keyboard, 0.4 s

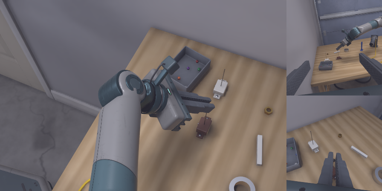R 106 740 423, 69 67 27, 36 0 -93, 7. L -372 507 746, 83 21 -51, -52 -2 -85, 128. Camera 864, -5 85 52, 100 6 0

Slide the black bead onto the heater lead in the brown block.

R> d3 f5 w1 x1
